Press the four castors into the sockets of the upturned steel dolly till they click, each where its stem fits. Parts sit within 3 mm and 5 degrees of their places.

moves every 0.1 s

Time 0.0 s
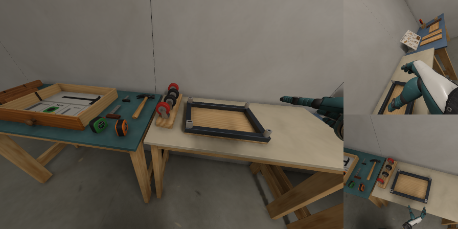C536 R588535314493526596600506506096t515488623i521606624m504606625r487607622l472604602e626533220

R497497500
R497494499
R497487498501500500500e504505508
R497478497e506507515
R497469497e507509523
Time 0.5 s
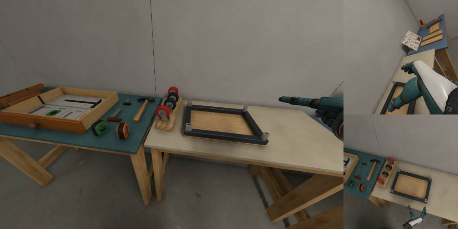C535 R588535316493525596600506506096t515488623i521606624m504606625r487607622l472604602e627541225

R497467498e504511528
R497469500e501504523
R497472501e499494514
R497474501e499487506
R497474500e498485505
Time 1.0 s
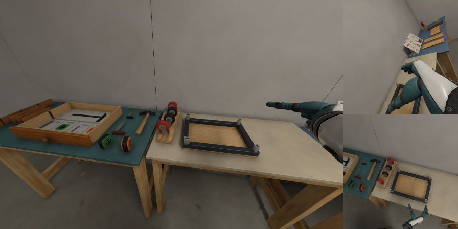C531 R587537325492526596600506506096t515488623i521606624m504606625r487607622l472604602e626558245

R497475500e498484503
R498476501e498483502
R498481502e500481497
R497488502e501482494
R497495501499500500500
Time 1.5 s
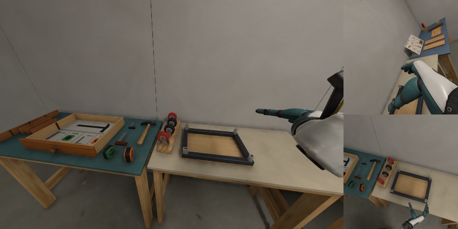C528 R585542333492526596600506506096t515488623i521606624m504606625r487607622l472604602e625564253

hold
hold
hold
hold
hold
B504499500
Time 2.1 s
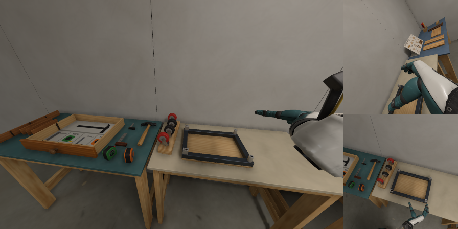C528 R586543333492527596600507506096t515488623i521606624m504606625r487607622l472604602e624564253

B513498500
B523496501
B532495501
B540493501
B545493501
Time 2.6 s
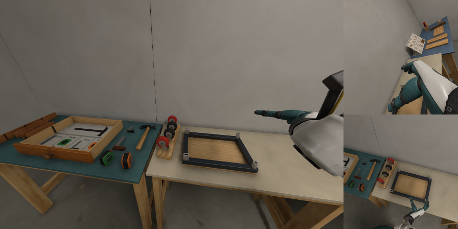C528 R586543333492527596600507506096t515488623i521606624m504606625r487607622l472604602e624564254

B548492502
B548492502
B547492502
B542493501
B537494501
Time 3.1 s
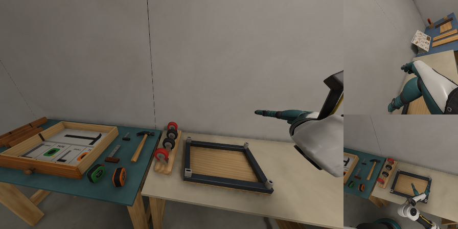C528 R586543333492527596600507506096t515488623i521606624m504606625r487607622l472604602e624564253

B528496501
B519497501
hold
hold
hold
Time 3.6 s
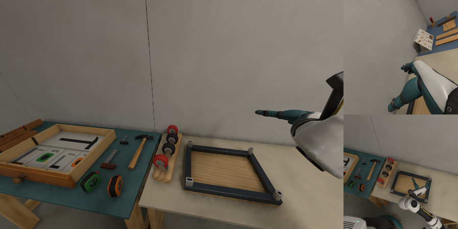C528 R585543332492527596600507506096t515488623i521606624m504606625r487607622l472604602e625563251

hold
hold
hold
hold
hold
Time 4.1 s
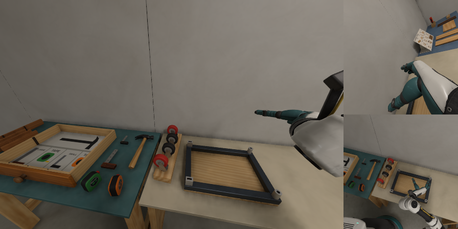C528 R586543333492527596600507506096t515488623i521606624m504606625r487607622l472604602e624564253

hold
hold
Rr500499500
Ri501500500m501500500r500482501l500495503
Ri502500500r501452490l503467506
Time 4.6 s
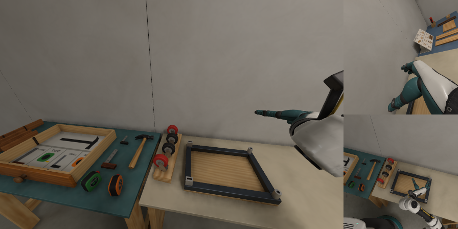C528 R585543333492527596600507506096t515488623i521606624m504606625r487605622l472604602e624564253

Ri502500500m502500500r502438461l507440489
Rr502457449l507443460
Rr501483462l502471455
Rr501498481l500496471
Rl500502489
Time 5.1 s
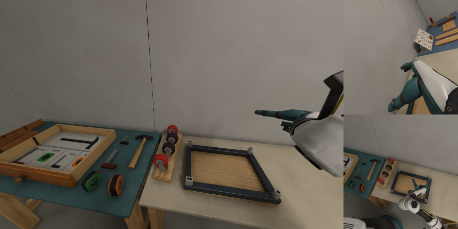C528 R585543333492527596600507506096t515488623i523606624m506606625r490540571l478539564e624564253

R498498500t500504501i500494501m500495500r500500495l501500496
R499500503499500503500t500512501i500485501m500488500
R500502508499499506500i501486501m500488500
R501506516498498513500t500513500i501489500m500488500
R503511524497497520500t500512500i500489500m500488500
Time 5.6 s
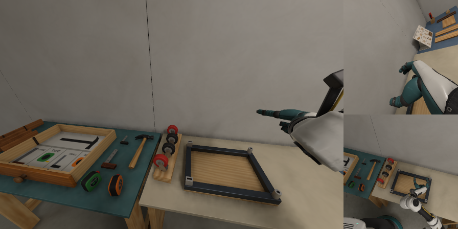C528 R586544336489527596599514507075t515501624i524590626m506593625r490540566l479539560e624565253

R504518533495496531500t500513500i500491500m500488500
R504523539495495539500t500506500i500496500m500495500
R503525542496496545500t500504500i500498500m500496500
R501524540497497548500t500510499i499494499m500495499l500500499
R498522537499499550500t500502500i500499500m500498500
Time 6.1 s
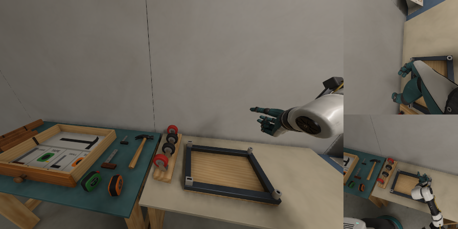C528 R587556353467520592570571510051t515514624i524580625m506581625r490540566l479539560e623569255

R496519535500500551500
R494516532501501551500
R494513529502502551500
R494510526504503551500
R494507524505503550500
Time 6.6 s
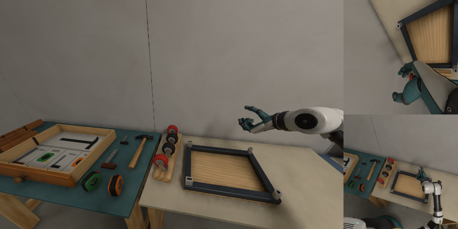C528 R585563369466488593493599510051t515514624i524580626m506581625r490540566l478539559e621578256

R493505520506504550500
R493504517506504550500
R493503513506505549500
R494502509506505548500
R493501505506505548500
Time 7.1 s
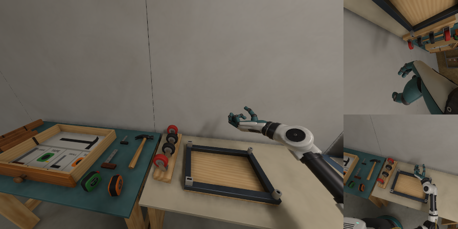C528 R584565377495462593424561521052t515514624i524580626m506581625r490540566l478539559e616594256

R493501501506506549500
R492501498505507549500
R492501496504507549500
R491500495501505546500
R491502495499504543500
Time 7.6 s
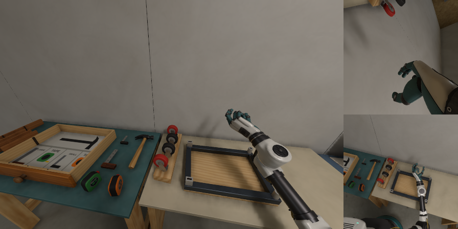C528 R584567377535470589406487532052t515514624i524580626m506581625r490540566l478539559e602615256

R492500496498503538500e462531506
R491502498497502532500e461528508
R489502501496500526500
R489502502496499523500
R489503504495499527500
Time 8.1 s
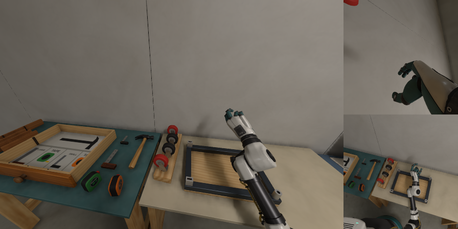C528 R581571376545498589426444536052t515514624i524580626m506581625r490540566l478539559e587626259

R484508509492497535500
R476513516487494543500
R468516523484490545500
R463518528481488544500
R460521533479487544500
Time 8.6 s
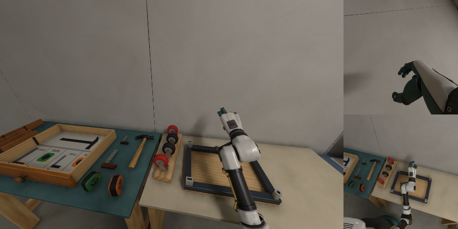C528 R568580385521542588470417547052t515514624i524580626m506581625r490540566l478539559e568629270

R457521535476487542500
R455521536474488541500
R454521534472488540500
R456522532470490539500
R460521527468492537500
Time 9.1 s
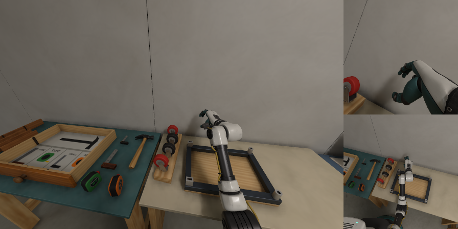C528 R545592401464572560509439579052t515514624i524580626m506581625r490540566l478539559e554618287

R464519522467494534500
R470517516469496530500
R478513510473498524500
R485509506478499518500
R490505502485500512500
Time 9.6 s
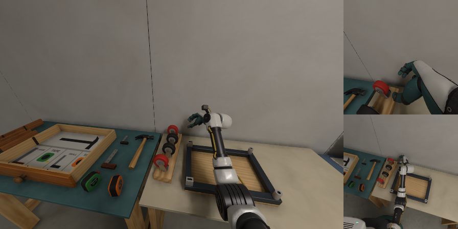C528 R530600407428566521521491597052t515514624i524580626m506581625r490540566l478539559e551604299

R494502500492500507500
R497500499
R499498499499500500500
hold
hold
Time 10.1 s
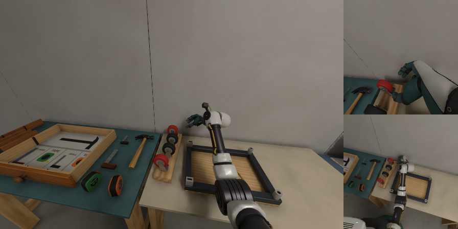C528 R528601407424563516521500598052t515514624i524580626m506581625r490540566l478539559e551601300

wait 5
R499497498
hold
hold
hold
R492506501
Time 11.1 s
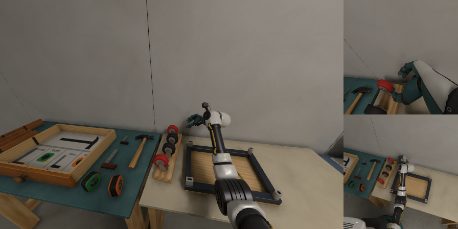C528 R528601407424563516521500598052t515514624i524580626m506581625r490540566l478539559e551601300

R486514504
R478522507
R475525509
R473528509
R473529507
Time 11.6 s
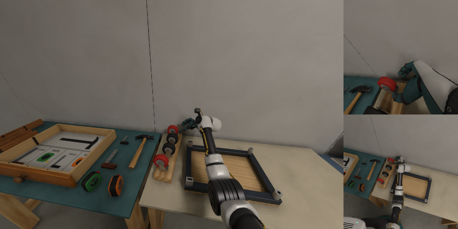C528 R519612411424563516521500598052t515514624i524580626m506581625r490540566l478539559e544601300

R473527506
R475525505
R479520504
R484516502t500504500i500495500m500495500
R489510501
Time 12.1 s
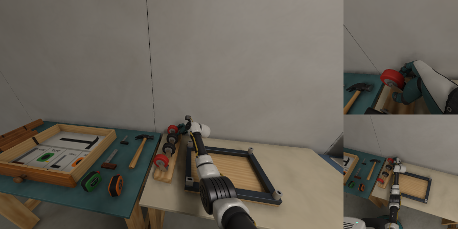C528 R508624414424563516521500598050t515514624i524580626m506580625r490540566l478539559e538600301

R492506500t500504500i500495500m500495500
Rt500504500i500494500m500495500
Rt500504500i500494500m500495500
Rt500504500i500494500m500495500
Rt500504500i500500499m501500500
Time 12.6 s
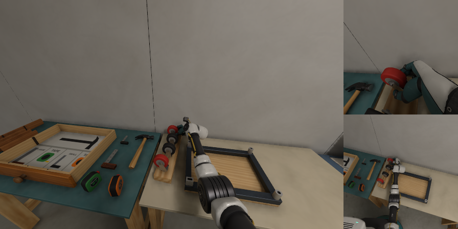C528 R506626414424563516521500598036t515521624i524571626m506572626r490540566l478539559e536599301

Rt500504500m500501500
Rt500504500i500501500
R499498498t500504500
R499494498t500503499m500497499
R499488498t501513497i499493499m500492498r500501498l501501498
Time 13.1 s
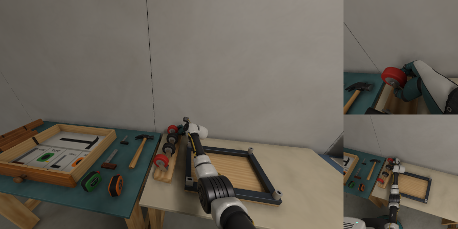C528 R506626414424563516521500598034t515524624i524573626m506573626r490540566l478539559e536599301

R499479499t502522493i498488497m500488496r500500497
R499470499t502524493i498487497m500487496l501500497
R502466498t503525492m500486495r500500497l501500498
R507470496i499488497r500500497l500500498
R518477494500501500500m499487496l500500498
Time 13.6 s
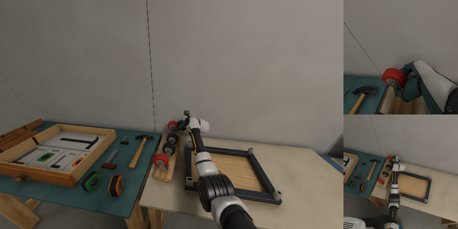C528 R507616414424563516521500598030t514526624i523571625m507571625r490540562l479540556e537598301

R529481492r500500497l500500498
R542484490500502500500
R552485488500503500500r500501497l500501498
R558487486500504500500
R560488485500505500500
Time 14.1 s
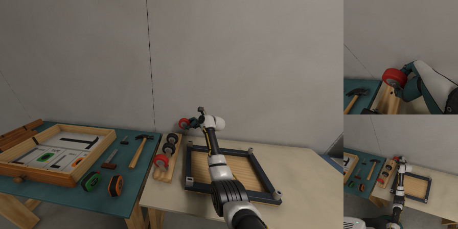C528 R528608410425563519525500597030t514526624i523571625m506571625r490541558l478540553e549603299

R560489485500505500500r500501499l500501498
R560490485500505501500
R560491485500505501500
R560492484500505501500r500501499
R560492484500505500500
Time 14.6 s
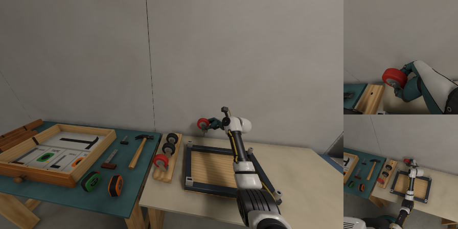C528 R554604404426562525533501594030t514526624i523571625m506571625r490541557l478541551e569605294

R561493484499505500500
R561493485499506500500
R561494484500506500500
R559494484500505500500
R560494483500505500500
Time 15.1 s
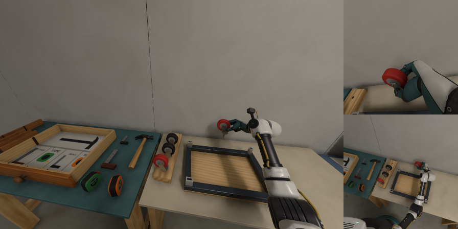C528 R586602397429562532542501591030t514526624i523571625m506571625r490542556l478541551e588602286

R558495484500505500500
R553496484500504500500
R544497486
R533498487500501500500
R523500489t504524493i499487497r499501500
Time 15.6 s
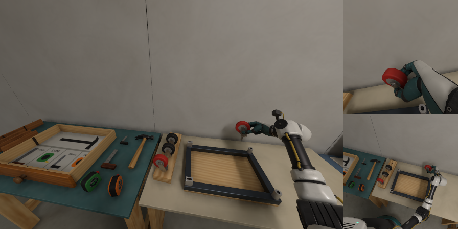C528 R610602391430562536547502588030t514526624i523571625m506571625r490542556l478541551e600595280

R514502491
R507501493
hold
R500497497
hold
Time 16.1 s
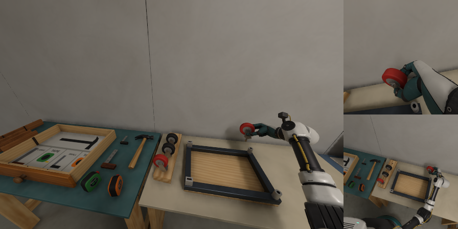C528 R615603389430562536547502588030t515525624i523571625m506571625r489543556l478541551e602594278

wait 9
R498497498
hold
hold
hold
R503497488500500499500
R506497478500500498500
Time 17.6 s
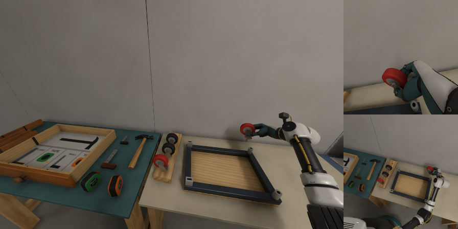C528 R616603386431563535547502588030t515526624i523571625m506571625r489543556l478541551e603594277

R508499472500500497500
R506501475
R504504483500500499500
R501506491
R499506497
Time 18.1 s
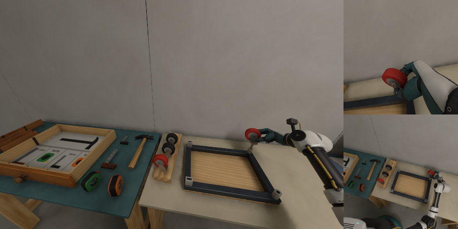C528 R618606379432564536547501588030t515525624i523571625m506571625r489543556l478541551e612594265

R499506498
R499505498
R499504498
R499502498
hold
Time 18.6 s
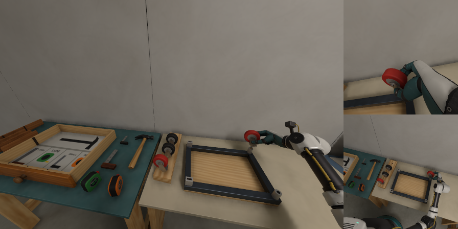C528 R618609379432564536547501588030t515526624i524571625m506571625r489543556l478541551e611595264

hold
hold
R499502498t504530489i498485496m500485495
R499508498t507545477i497476491m500477490l501500501
R499513498t508550471i497473489m499474488
R499513498t508551471i497471489m499472488
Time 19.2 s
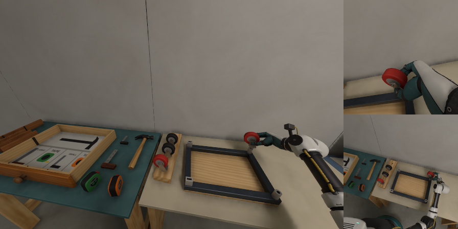C528 R618612379432564536547501588029t515527624i523571625m506571625r489543556l478541551e611596264

R498513497
R498514496m498472487
R498515495
R498519495
Rt505550470i497472489l500500499
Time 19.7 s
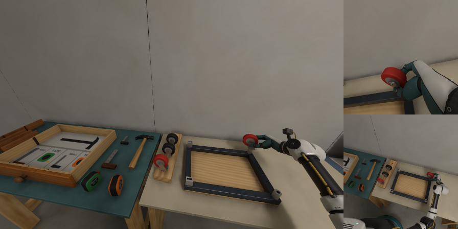C528 R619616379433564537547498588029t518528624i524572625m513572625r489543556l478542551e611597264

R497517496
hold
hold
hold
R497508499
R498501500
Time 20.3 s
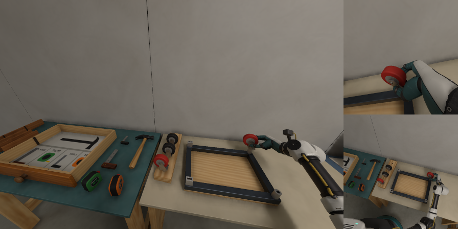C528 R619617379432563537547498588029t520529623i525573625m513573625r489543556l478542550e611597264

R498495501
R498490501
R498489500
R498489500
Rt508550470i497472490
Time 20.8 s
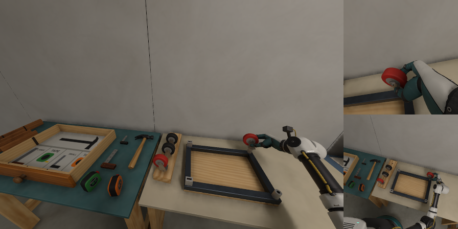C528 R618615378432564535547502588029t516528624i524571625m512572625r489543556l478542550e610597264

R499490499
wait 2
R498492499t504528489i498486496m496485495
R498493499t500501500i499500500m500499500
R499494499t500498500i500502500m501502500
R499495499t501497500i500504500m502504500
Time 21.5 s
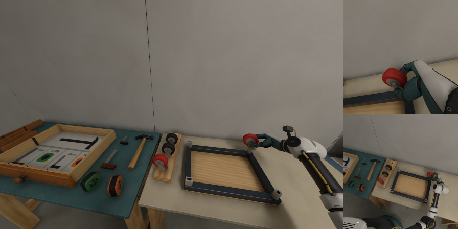C528 R618614379432564535547501588033t514525624i525573625m512573626r489543556l478542550e610597264

Rt501488499i500510500m500510499r500499502l500499501
R500499498t501485500i499510500m499508499r500500504l501498505
R503495497t500490500i499504500m496504499r500498506l501499504
R507489494t500497501m497499500r500499503l501498504
R512482491m496499500r500500502l500499504
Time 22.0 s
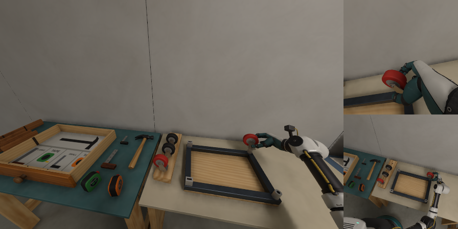C528 R619613378432564536547501588055t515512624i524582625m510582625r490541561l478540555e611595264

R515477489t500501500r500500502
R512475490t500501500m498500500l500501503
R504474493r500500502l501500502
R492471496r500500502
R481465498500499499500l501500501
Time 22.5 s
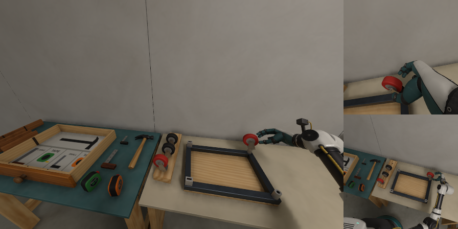C528 R623602375432564536547501588053t515513624i524581625m506581625r490541564l479539559e615589262

R469460500500498499500r500499501
R459459502500497499500
R450466504500495500500r500499501
R445472506500495500500
R442481507500495500500
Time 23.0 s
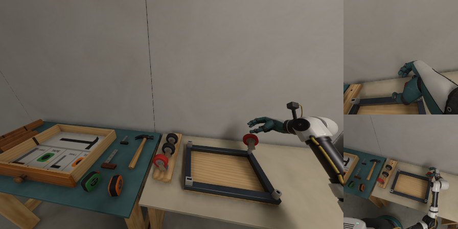C528 R604586377431565532542500591053t515513624i524581625m506581625r490540566l479539560e612591267

R440487507500495499500
R438495507500494499500
R438500507500494499500
R438506508500495499500
R440510507500495499500
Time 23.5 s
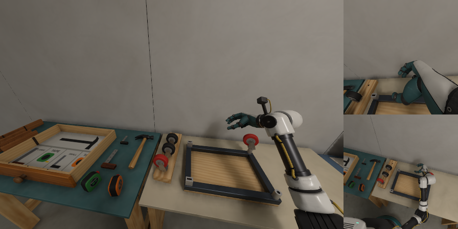C528 R575584380430566526534500594053t515513624i524581625m506581625r490540566l479539560e596602279

R440514507500495499500
R441516507500495499500
R441518508500495499500
R442518508500494499500
R443520508500495499500
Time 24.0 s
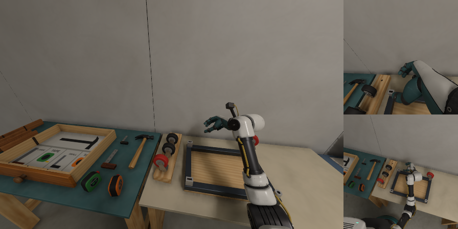C528 R547593384429567519526500597053t515513624i524581625m506581625r490540566l479539560e571612288

R445520508500496499500
R448521507500497499500
R455518506500497500500
R465517504
R474514503
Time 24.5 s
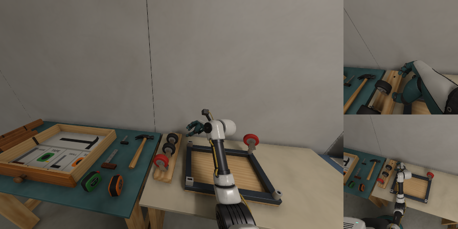C528 R525603387428568515520500598053t515513624i524581625m506581625r490540566l479539560e550617289

R483511502
R488507501
R494503500
hold
hold
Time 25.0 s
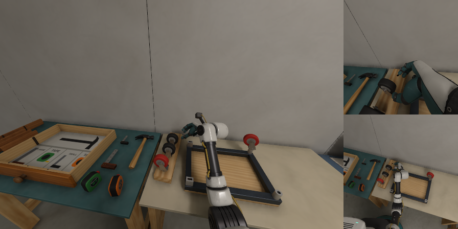C528 R520607388428568515520500598053t515513624i524581625m506581625r490540566l479539560e545618288

hold
hold
R499498499
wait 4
R500498499
hold
hold
R494507501500500499500
R487516503
R479525505
